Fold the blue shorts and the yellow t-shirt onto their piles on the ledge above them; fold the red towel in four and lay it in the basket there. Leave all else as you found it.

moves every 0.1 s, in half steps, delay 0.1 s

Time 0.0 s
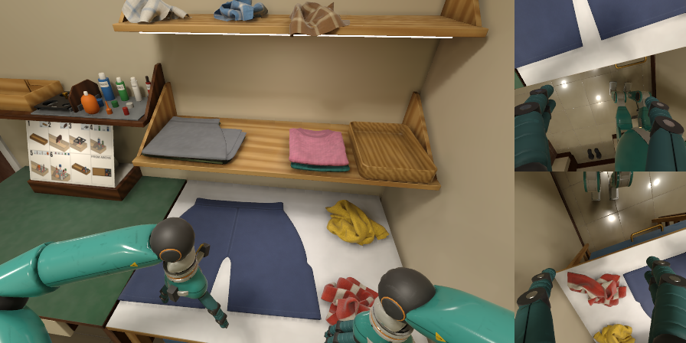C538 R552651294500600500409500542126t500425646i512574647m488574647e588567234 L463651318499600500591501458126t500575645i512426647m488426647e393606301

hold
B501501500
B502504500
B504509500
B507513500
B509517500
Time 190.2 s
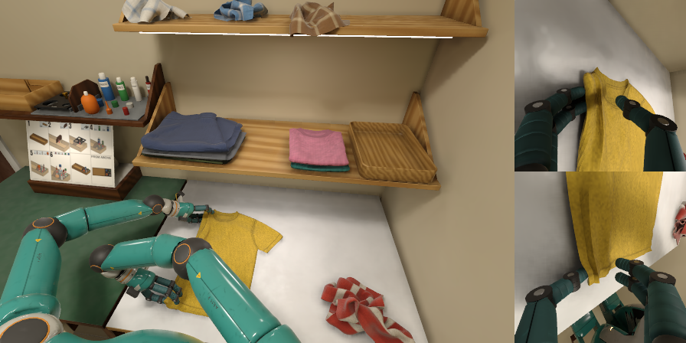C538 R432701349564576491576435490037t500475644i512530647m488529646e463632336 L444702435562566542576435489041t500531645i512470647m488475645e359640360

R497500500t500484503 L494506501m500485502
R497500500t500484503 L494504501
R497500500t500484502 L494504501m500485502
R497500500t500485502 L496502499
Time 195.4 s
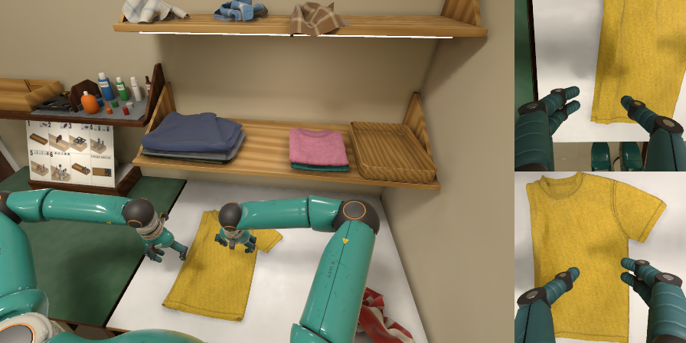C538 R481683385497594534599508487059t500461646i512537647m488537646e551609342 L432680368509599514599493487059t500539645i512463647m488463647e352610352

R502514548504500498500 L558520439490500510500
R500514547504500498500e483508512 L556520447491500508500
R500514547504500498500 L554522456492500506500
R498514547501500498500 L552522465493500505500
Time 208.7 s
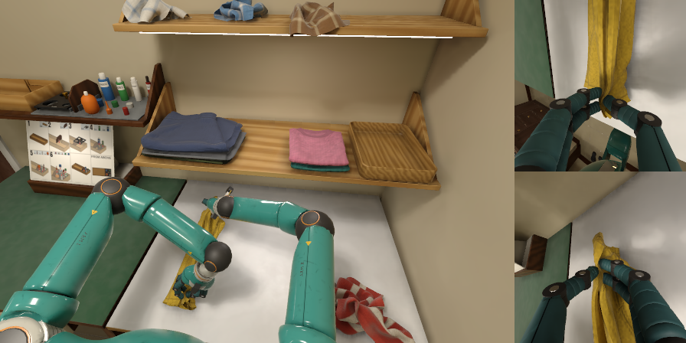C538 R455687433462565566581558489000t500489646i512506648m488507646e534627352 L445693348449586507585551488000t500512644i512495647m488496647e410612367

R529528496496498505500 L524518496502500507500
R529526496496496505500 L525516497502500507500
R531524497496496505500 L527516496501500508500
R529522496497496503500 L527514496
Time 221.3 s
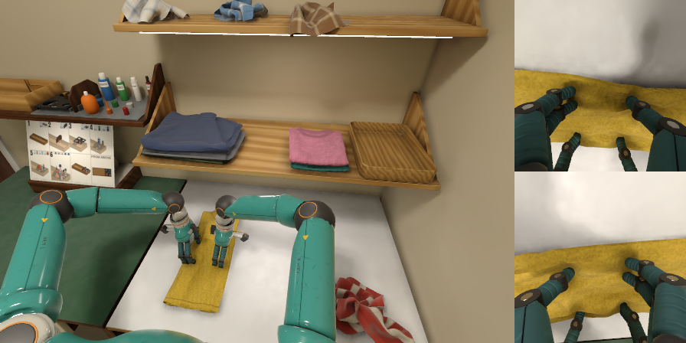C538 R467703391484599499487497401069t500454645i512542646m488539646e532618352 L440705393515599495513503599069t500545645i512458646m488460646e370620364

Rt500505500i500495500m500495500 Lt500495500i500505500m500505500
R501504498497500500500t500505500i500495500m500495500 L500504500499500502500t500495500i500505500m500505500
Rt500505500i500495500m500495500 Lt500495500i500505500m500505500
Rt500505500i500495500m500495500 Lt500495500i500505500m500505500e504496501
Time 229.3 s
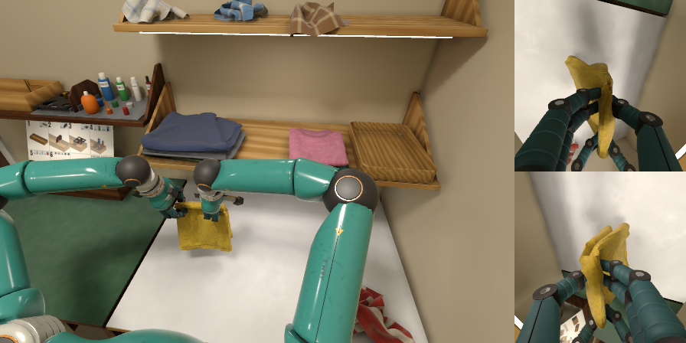C538 R467645387490590542488541409004t500481645i512503645m488501647e540581333 L440646389521590538512459591003t500515646i512495646m488496646e357592347

hold
hold
hold
hold
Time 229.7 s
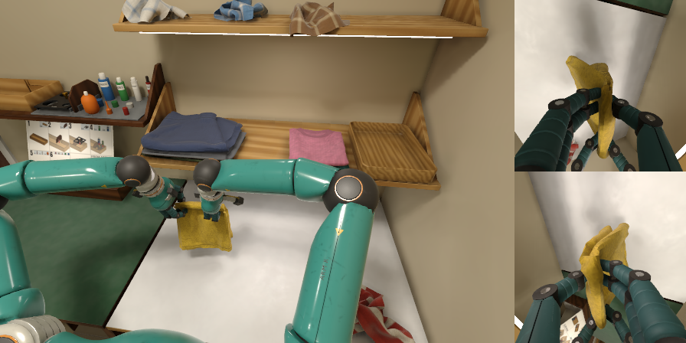C538 R467645387490590542488541409004t500481645i512503645m488501647e540581333 L440646389521590538512459591003t500515646i512495646m488496646e357592347

hold
R501484493506500499500 L502484491506500499500
R503466484513498497500 L503466484513500497500
R503454477518498497500e517490483 L502454478517498498500
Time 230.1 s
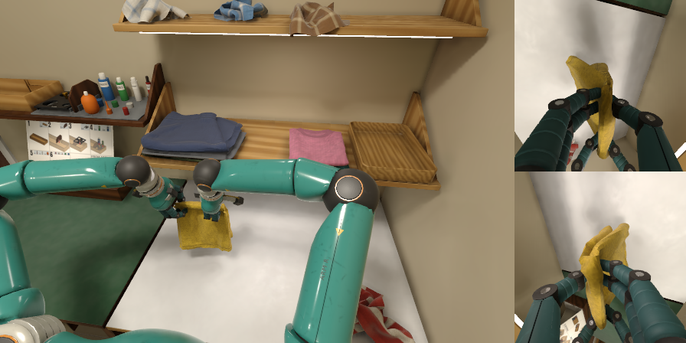C538 R467644386490590543488542410004t500481645i512503645m488501647e540580332 L440645389521590539512458590003t500515646i512495646m488496646e356592346

R503452477518500497500e522500489 L505452475517498498500
R506450479520500498500e522504492 L508448478520498498500
R508444481520498498500e523504491 L508444478521498496500
R511440480523496498500e523500488 L510440475523498498500e503484490
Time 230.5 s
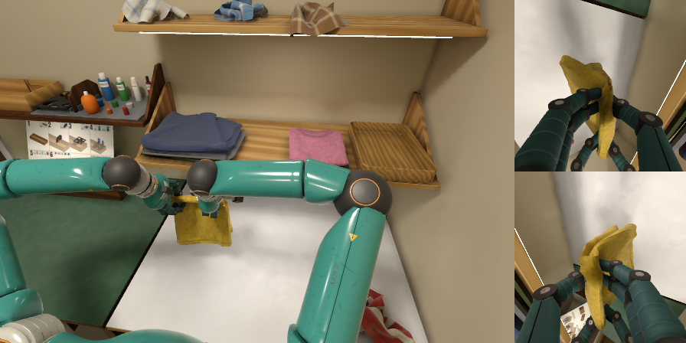C538 R468633382491583555489554417004t500481645i512502645m488501647e545579329 L441634384522583551510446583003t500516646i512495646m488496646e355588342

R515436481524496496500e524500486 L513438475523498498500e510486498
R518432481524496496500e524500483 L517436476525496497500e520486504
R522432482525496497500e527504483 L523432475525494497500e530488511
R527428483527496499500e530498476 L526430475525494497500e537484512
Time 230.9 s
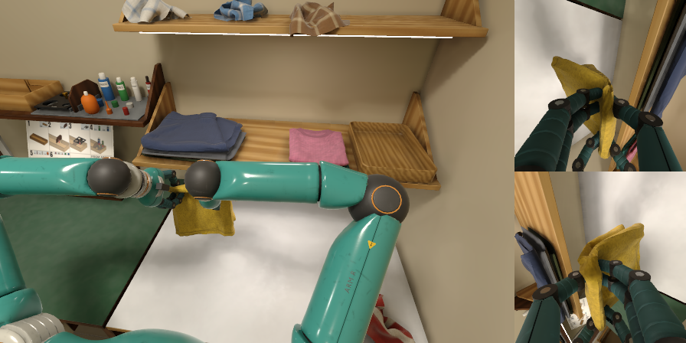C538 R471619378491572568493568427004t500480645i512502645m488501647e550580326 L444620379522572566507431572003t500516646i512496646m488496646e357584341

R528426484527496499500e530500476 L529428477527496499500e540472504
R529426487525494497500e531506478 L531426481527496499500e546474507
R530428491525494497500 L530426486527494499500e551476508
R534428497525494497500 L532430493524494499500e551470498
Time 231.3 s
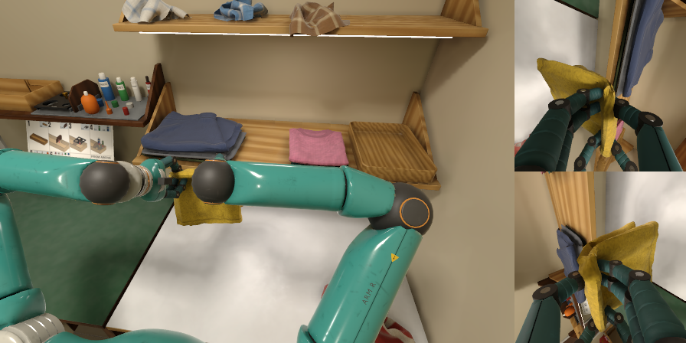C538 R477602374489558581496581442004t500480645i512502645m488500646e557580321 L450604375520557579504418558002t500516646i512496645m488497646e366580343

R534428499524494499500e535512477 L535428495524494499500
R536430503523494501500e533522485 L537430496524492499500
R538432508523494501500 L537432499523492501500
R535436511521494499500 L534436502521494499500
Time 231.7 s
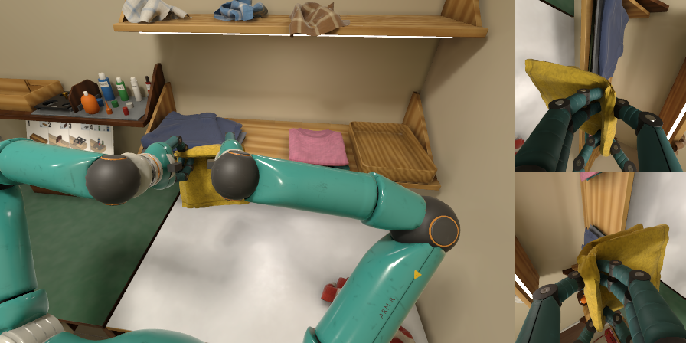C538 R484586374485542589499590457004t500480645i512502645m488500646e565583315 L458588374516542589501409542002t500516646i512496645m488497646e378572342

R532438511521494499500 L532438503521494499500
R528442513518494500500 L529442506518494500500
R527444514517496501500 L528446507516496500500
R526450516514496501500 L524450509514496501500
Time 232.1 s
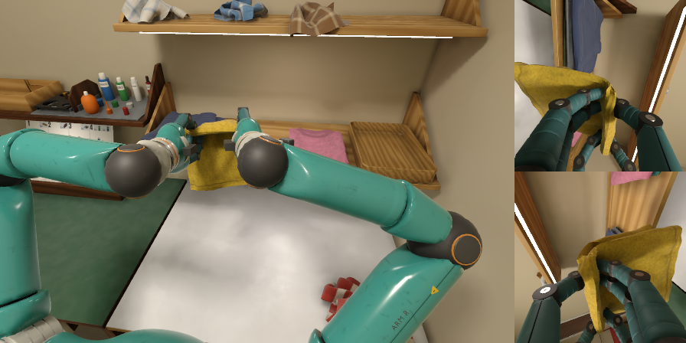C538 R491572377481529594501596471004t500480645i512501645m488500646e570585311 L465574375512529595499404529002t500516646i512497645m488497646e388567339

R522456518513496500500 L521454512514496501500
R519460518513498500500 L520460514513498500500
R516466515510498500500 L515468513508498499500e523502506
R511480509 L508480506506498499500e515506510
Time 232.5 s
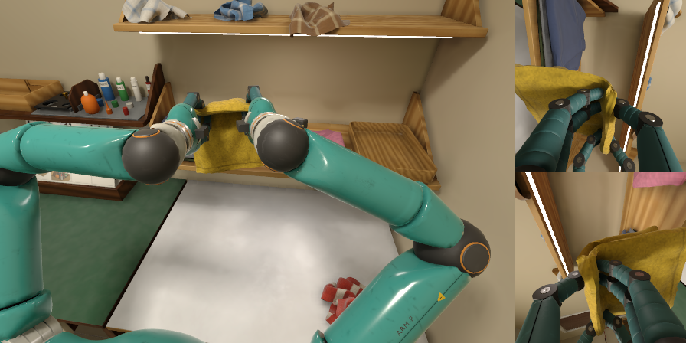C538 R496562381478519596501598481004t500480645i512501644m488500646e572587309 L470563378509519598499402520002t500516646i512497645m488497646e394565337

L503494503
hold
hold
hold
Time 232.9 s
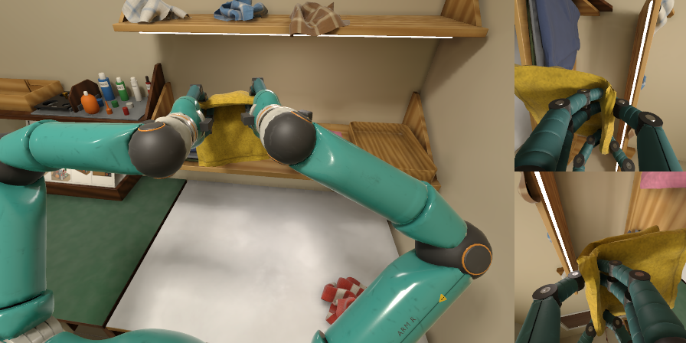C538 R498559382477517596501598482004t500480645i512501644m488500646e573587309 L471561379508517598499402517002t500516646i512497645m488497646e396566338

hold
hold
B502496492
B506488478
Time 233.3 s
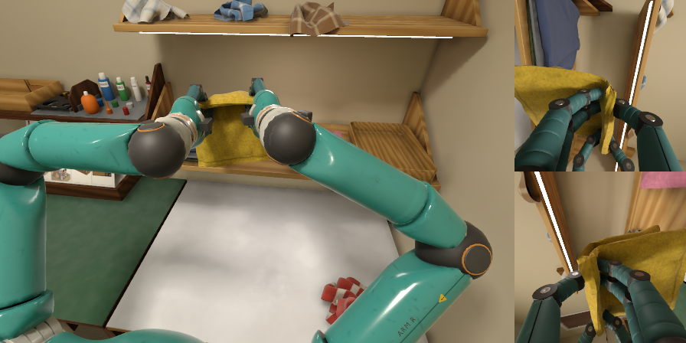C538 R498559382477517596501598482004t500480645i512501644m488500646e573587309 L471561379508517598499402517002t500516646i512497645m488497646e396565338

R504500501 B510479463
B513473454
Rm500479488 B514472451
B512474454
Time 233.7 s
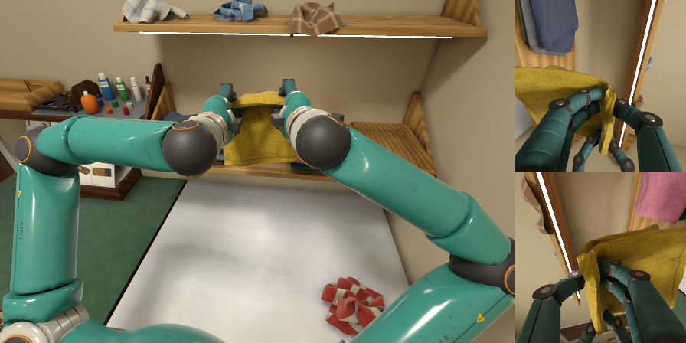C538 R518559380487517598500598482004t500480645i512501644m488500646e585587300 L491561379518517597500402517002t500516646i512497645m488497646e412566346

B509480464
B505489479
hold
hold
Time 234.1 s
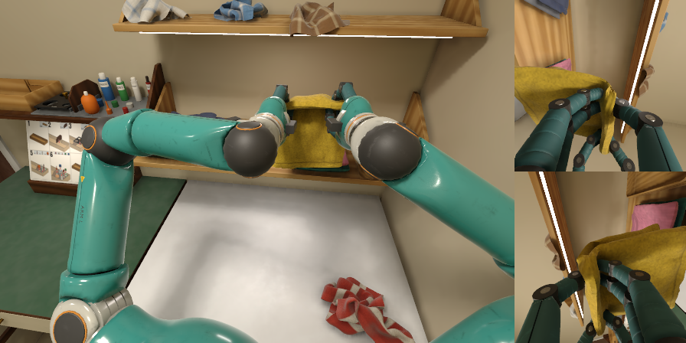C538 R541559374498517598497598483004t500480645i512501644m488500646e599587288 L514561377528517594503402517002t500516646i512497645m488497646e432565353

hold
hold
hold
hold
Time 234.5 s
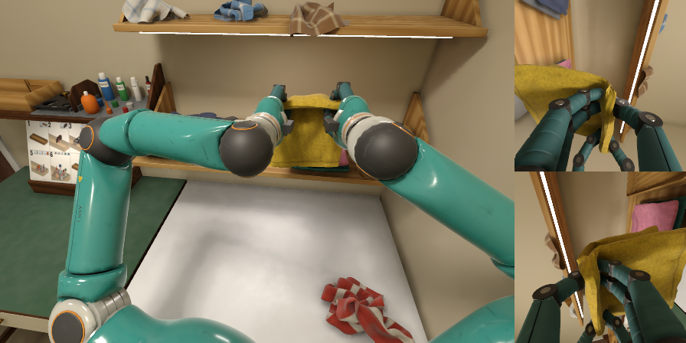C538 R539559375498517598498598483004t500480645i512501644m488500646e598587288 L512561377528517594502402517002t500516646i512497645m488497646e431565353

hold
hold
hold
hold
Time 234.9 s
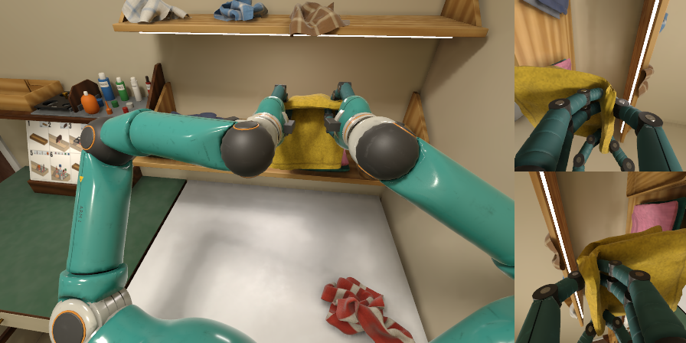C538 R539559375498517598498598483004t500480645i512501644m488500646e598587288 L513561377528517594502402517002t500516646i512497645m488497646e431565353

hold
hold
hold
hold
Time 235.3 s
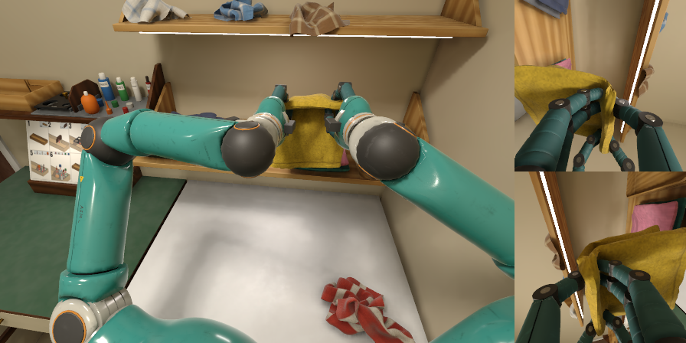C538 R540559375498517598498598483004t500480645i512501644m488500646e598587288 L513561377528517594502402517002t500516646i512497645m488497646e431565353

hold
hold
hold
hold
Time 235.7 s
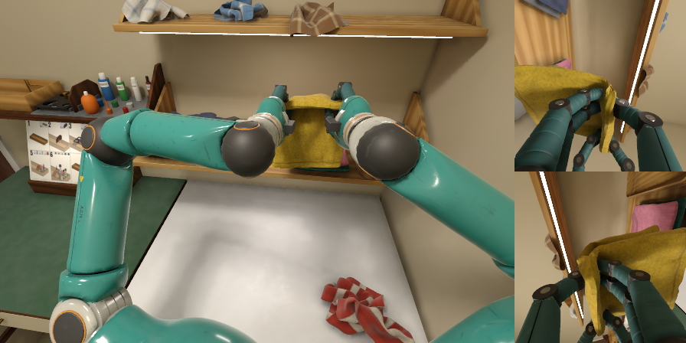C538 R540559375498517598498598483004t500480645i512501644m488500646e598587288 L513561377528517594502402517002t500516646i512497645m488497646e431565353

hold
hold
hold
hold
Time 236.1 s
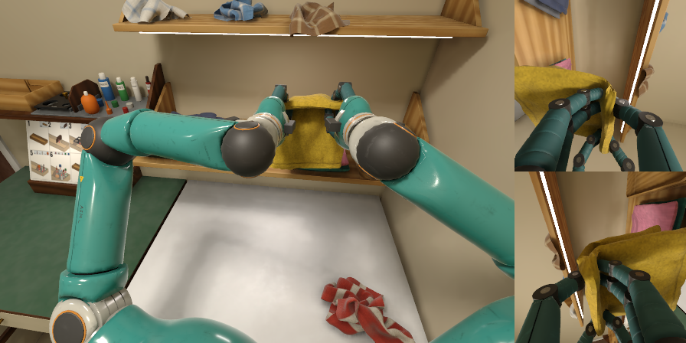C538 R540559375498517598498598483004t500480645i512501644m488500646e598587288 L513561377528517594502402517002t500516646i512497645m488497646e431565353

hold
hold
R505500512 L505500512
R513500526 L513500526
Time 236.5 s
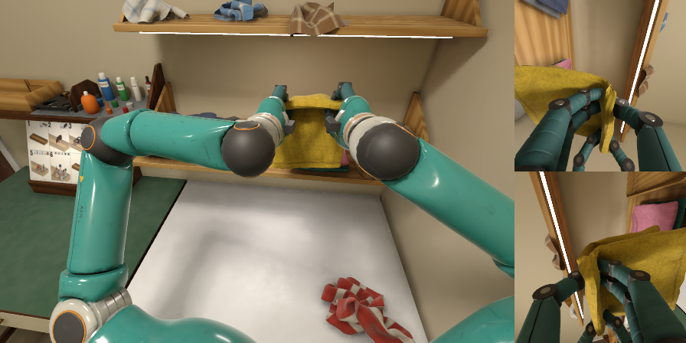C538 R540559375498517598498598483004t500480645i512501644m488500646e598587288 L513561377528517594502402517002t500516646i512497645m488497646e431565353

R516502534 L516500534
R516502537 L516500537
R515500538503500500500 L518500538
R518500541 L518500541503500500500
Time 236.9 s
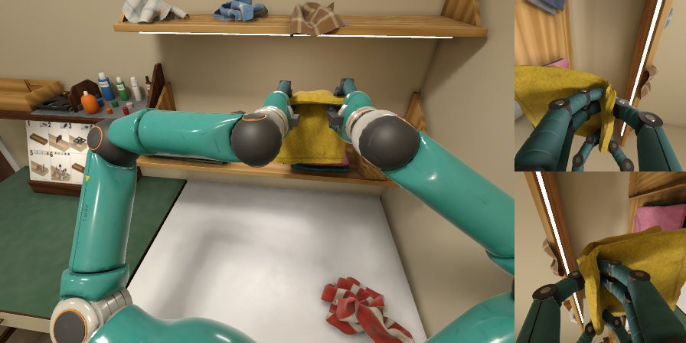C538 R543559381498518598498598482004t500480645i512501644m488500646e598588291 L516561384528517594502402517002t500516646i512497645m488497646e433567355

R519502544 L519500544
R520504548 L519502546
R521502551 L520502548e517526524
R519502552503500500500 L521502551
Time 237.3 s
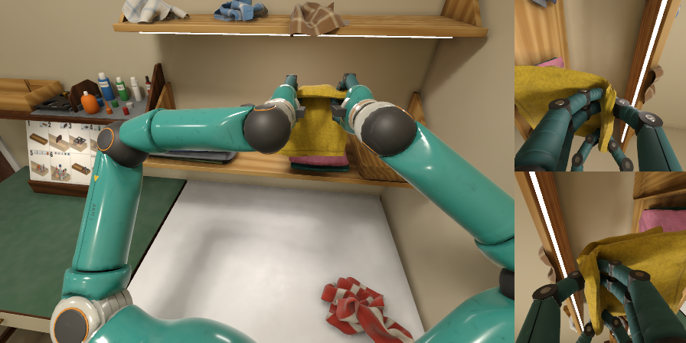C538 R547559391498517599498599483004t500480645i512501644m488499646e597590295 L520561394528517595502401517002t500516646i512497645m488497646e435570358

R518500554e491502521 L520500555503502500500
R517502555 L518500556
R517500558 L517500558
R517502561503500500500 L516500560
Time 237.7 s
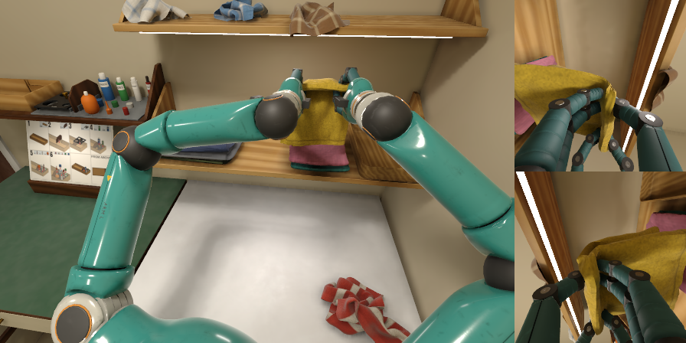C538 R551560403497516599498599484004t500480645i512501644m488499646e595591300 L524561406528516595502401516002t500516646i512497645m488497646e438575362

R516504562 L516502562
R513504563 L516502562
R513504563 L513502563503500500500
R515502564 L513500563
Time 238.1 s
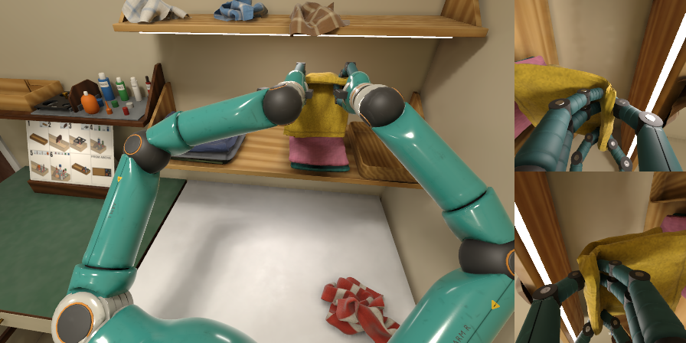C538 R554560417497515599498599485004t500480645i512501644m488499646e591593308 L528562419528516595502401516002t500516646i512497645m488497646e442579364

R515504564503500500500 L515502564
R513506563e468500536 L513502563
R512506564 L512502561504502498500
R510502560 L510502560
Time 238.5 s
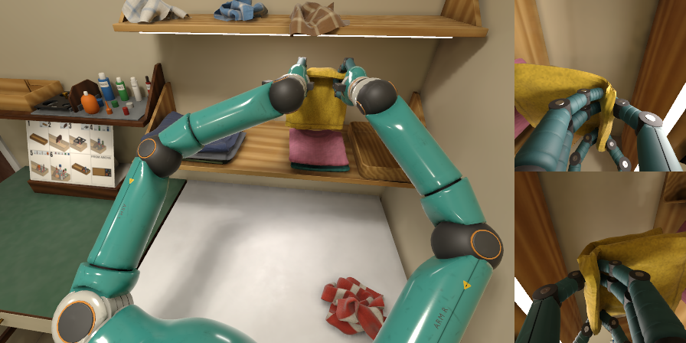C538 R557561431497515599498599485004t500480645i512501644m488499646e584594316 L530562434528515595503401515002t500516646i512497645m488497646e447582365

R510506560 L510504560
R510508560503502500500 L510504560e533508491
R509510564 L509506562
R509512562 L509508559
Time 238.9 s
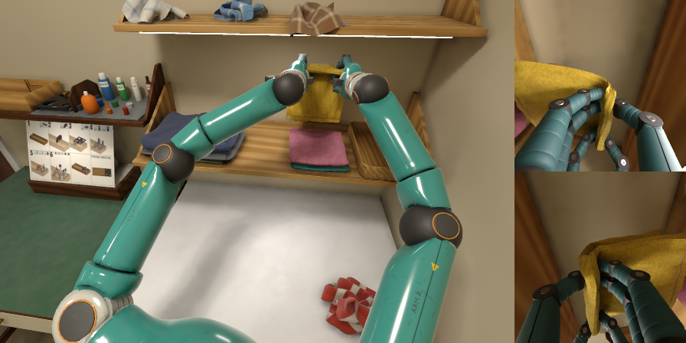C538 R559562445497514599498599486004t500480645i512501644m488499646e574594325 L533564448529514595502401514002t500516646i512497645m488497646e454586365

R506522543500500500500 L506520543
R505526522 L502526523
R505532504498502499500 L502532504498500499500
R500538490497502500500 L499540492497500500500
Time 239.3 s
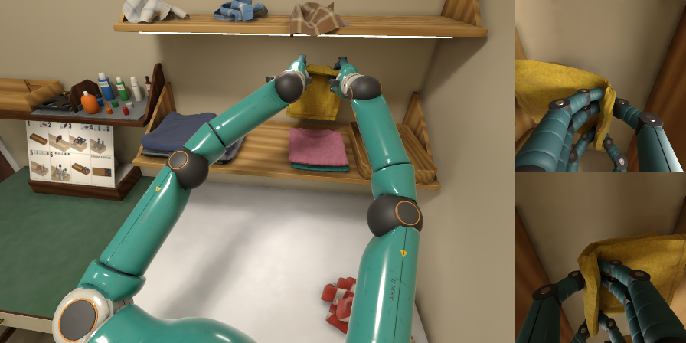C538 R560566455497514599498599486004t500480645i512501644m488499646e564596332 L534568457529514595502401514002t500516646i512497645m488497646e460589364

R498534480496500502500 L497536482496500502500
R496524473 L496526473494500501500
R495514465497500500500 L494516467
R496510463494500501500 L494510467497500500500
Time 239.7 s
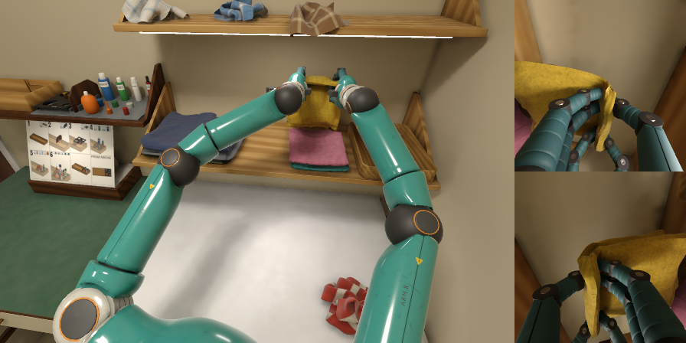C538 R560573451498516599498599484004t500480645i512501644m488499646e573599328 L533575454529517594502402517002t500516646i512497645m488497646e454590368

R498506477 L496506479
hold
hold
hold
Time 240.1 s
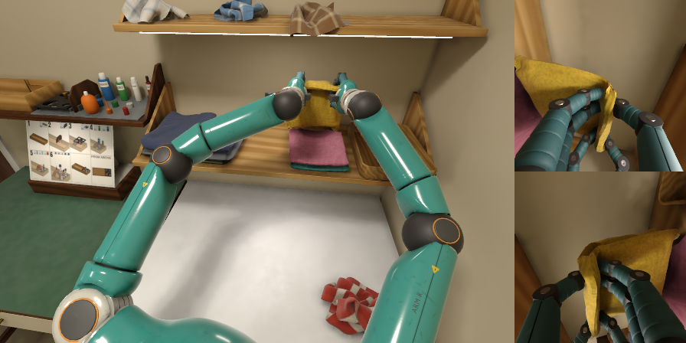C538 R559575446498519598497598481004t500480645i512501644m488499646e578599325 L533576449529518594502402518002t500516646i512497645m488497646e450589369

hold
hold
hold
R497498500
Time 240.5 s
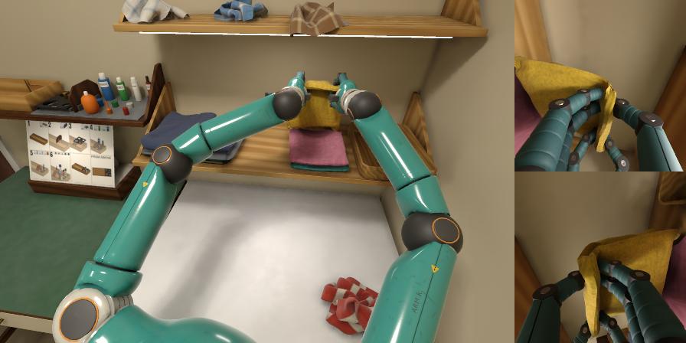C538 R559575446498519598497598481004t500480645i512501644m488499646e578599325 L533576449529518594502402519002t500516646i512497645m488497646e450589369

hold
hold
hold
hold
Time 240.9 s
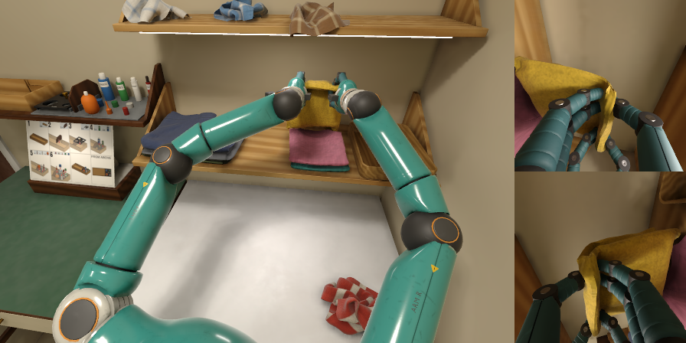C538 R559575446498519598497598481004t500480645i512501644m488500646e578599325 L533576449529518594502402519002t500516646i512497645m488497646e450589369

hold
hold
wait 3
R499502492 L498502490499500502500
R498504480 L498504480
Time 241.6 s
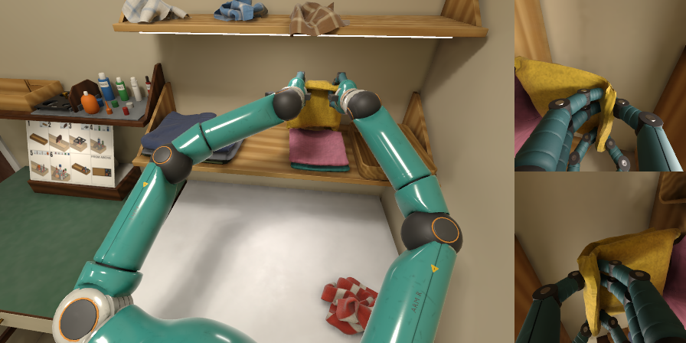C538 R559575446498519598497598481004t500480645i512501644m488500646e578599325 L533576449529518594502402519002t500516646i512497645m488497646e450589369

R499504476497500500500 L497504475497500500500
R497506475 L496506473
R494506472497500500500 L496510473497500500500
R496510471497500500500 L496512473497500500500
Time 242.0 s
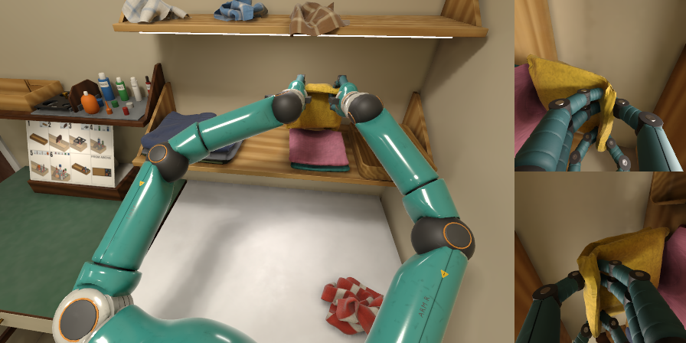C538 R558576441498520598498598480004t500480645i512501644m488500646e582599322 L532578444529520594503402520002t500516646i512497645m488497646e448588369

R497510469496498502500 L496512471494500501500
R495512468494498501500 L495514468494500501500
R495516468494500501500 L497516466494500501500
R495520468493500502500 L495520468493498502500
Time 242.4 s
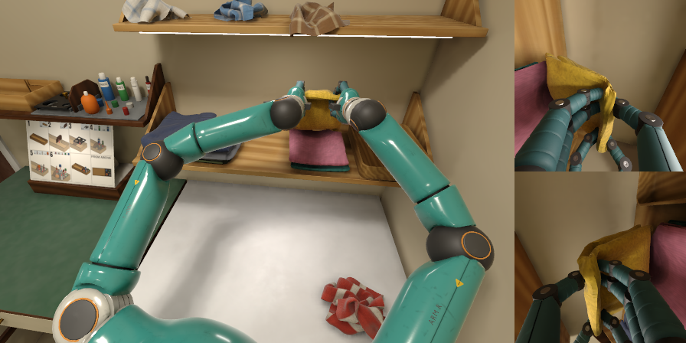C538 R557579434497523597497597477004t500480645i512501644m488500646e587599317 L531580437529523593503403523002t500516646i512497645m488497646e445588370

R495522468492500501500 L495524468492500501500e488492498
R497524466492500501500 L495526468492500501500
R494526467490500502500e516496477 L494526469490500502500
R494526469489500501500 L495526468490500502500
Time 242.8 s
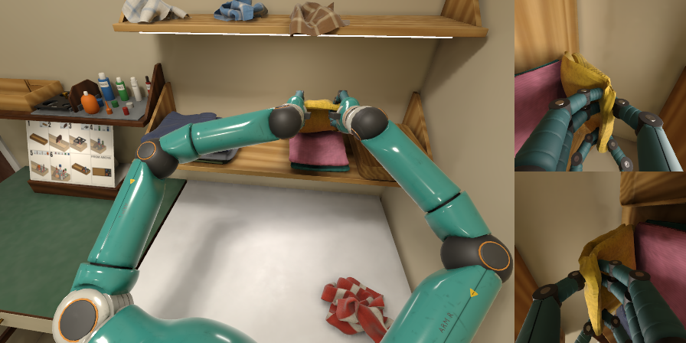C538 R557584427497529596496596471004t500480645i512501645m488500646e592600313 L530585430528529592504404529002t500516646i512497645m488497646e442587370

R496526471489500501500 L494528469487500503500
R496528471487500503500 L496530471487500503500
R497528472487500503500 L497530472487500503500
R496528473489500501500 L497528475487500503500
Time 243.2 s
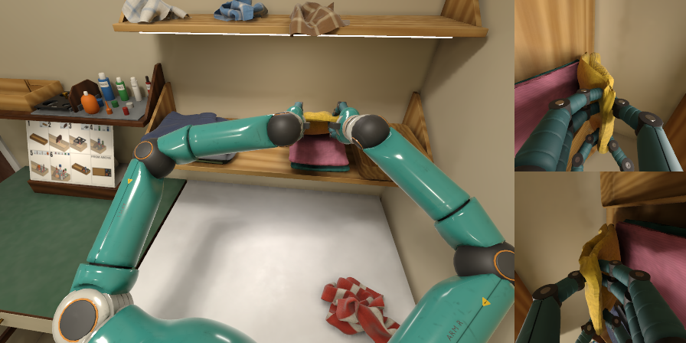C538 R556590420497537593495593463004t500480645i512501645m488500646e594599309 L529592423528537589505407537002t500516646i512497645m488497646e441587370

R497526475489500501500 L496526476487500503500
R496526476487500503500 L496526476487500500500
R496526479487500503500 L496526479487500500500
R497524482489498501500 L498526480487500503500
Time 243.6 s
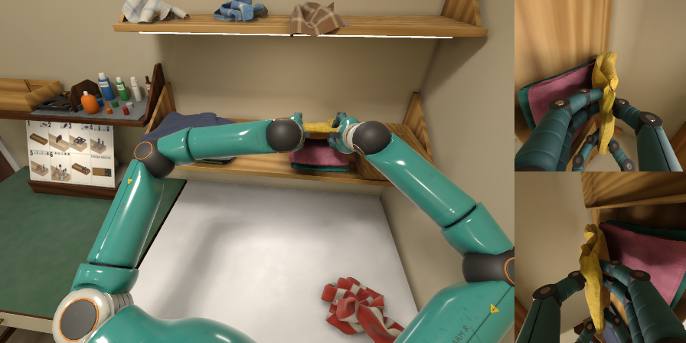C538 R555596414496545589494589455004t500480645i512502645m488500647e596600306 L528598417528545585506411545002t500516646i512496645m488497646e440588371

R498522483489500501500 L498524483490500502500
R498520483489500501500 L498522483490500502500
R497518485489500501500 L497518487490500502500
R496516489492500501500 L499516489492500501500
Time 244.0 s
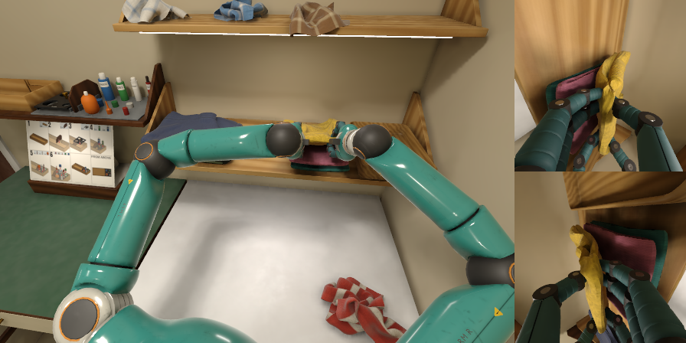C538 R554601410496552585493585448004t500481645i512502645m488500647e597600305 L528603413527552581507415552002t500516646i512496645m488497646e441589372

R498510493m500478487 L499510492
hold
hold
hold
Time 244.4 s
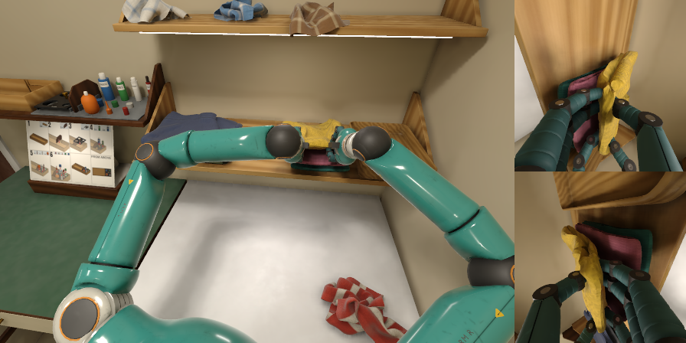C538 R554604409496555583493583445004t500481645i512502645m488500647e598600305 L528606411527555579507417555002t500516646i512496646m488497646e441589372

hold
hold
R502502501
hold
hold
hold
L500500500
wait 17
R499498502497500500500i500482490m500479487 L502498501497500500500i500519490m500520489
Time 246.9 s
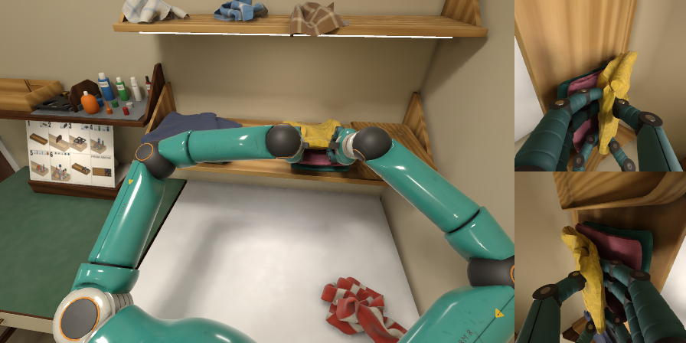C538 R554604409496555583493583445004t500481645i512502645m488500647e598600305 L528606411527555579507417555002t500516646i512496646m488497646e441589372

R500496503494500501500t500518492i500493495m500491493 L500496503494500501500t500480490i500509495m500509494
R500494503493500502500t500500498i500514500m500514499 L500494503494500501500t500501497i500488500m500487500
R500496503493500502500t500487501i500526502m500529500 L502496501493500502500t500516499i500474501m500475500
R502496501493500502500t500483501i500526501m500528500 L502496501493500502500t500520500i500472501m500475501
